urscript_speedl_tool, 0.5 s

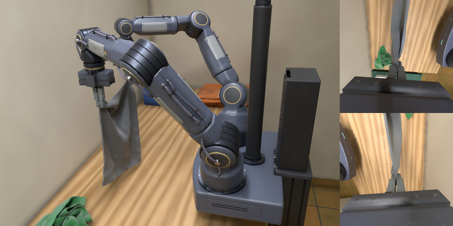R -190 400 1211, -1 100 -2, -95 0 30, 3. L -262 396 976, 0 100 0, 96 0 -27, 3. Base. Camera 809, -2 41 91, 100 5 0

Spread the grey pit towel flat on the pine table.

speedl(in_tool([0.001, -0.001, -0.005, 0.00, -0.01, -0.01]), a=5) # right
rq_move(255) # right
speedl(in_tool([-0.002, 0.002, 0.000, 0.01, 0.00, 0.03]), a=5) # left
rq_move(254) # left
set_base([0.000, 0.000, 0.000])
